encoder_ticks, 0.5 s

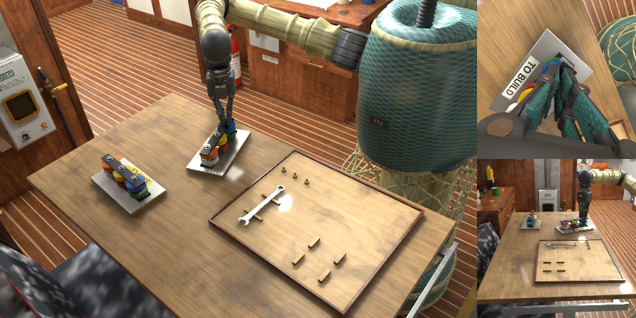R joints 120 66 77 125 -72 -96 7, 560 -295 944, 0 0 -100, -79 61 0, 6. Torso joints 456. Camera 1128 587 1653, -43 -63 -64, -78 62 -9
3416,2801,2927,3475,1234,959,2123,6,456

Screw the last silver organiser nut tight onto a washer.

3450,2797,2889,3475,1239,973,2803,0,455
